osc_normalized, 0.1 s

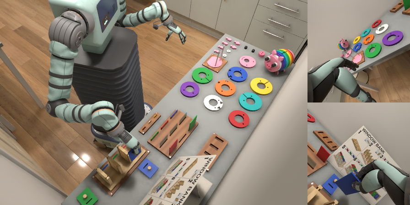R 340 -498 193, 5 -1 -100, 92 -40 5, 0, tips 13 33 104, 18 45 105, 3 45 105. L 341 216 139, 0 0 -100, -100 0 0, 81, tips 13 10 103, 18 -89 104, 3 -90 105. Base. Camera 535 -814 1023, -18 54 -82, 96 28 -3

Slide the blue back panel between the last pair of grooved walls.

[-0.089, -0.102, 0.013, -0.001, 0.006, 0.004, 1.00, 0.000, 0.000, 0.000, 0.000, 0.000, 0.000, 0.000, 0.000, 0.000, -0.002, -0.001, 0.001, 0.000, 0.000, 0.000, -1.00, 0.000, 0.000, 0.000, 0.000, 0.000, 0.000, 0.000, 0.000, 0.000, 0.000, 0.000, 0.000]
